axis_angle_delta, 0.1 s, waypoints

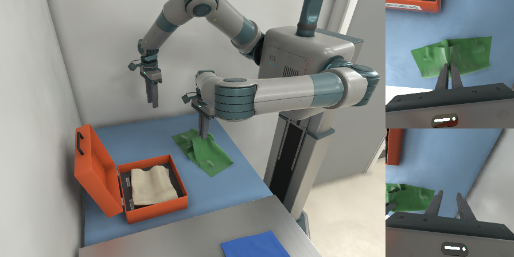R 513 -379 168, 0 0 -100, 5 -100 0, 44. L 385 -133 94, 0 0 -100, 5 -100 0, 9. Base. Camera 883 617 749, -42 -71 -57, -87 50 2

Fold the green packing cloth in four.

right position: 0.1 0.0 0.0
left position: 0.3 0.0 4.9; rotation: -0.21 -0.27 0.94 0.2; gripper: 0.6
base: 0.0 0.0 0.0
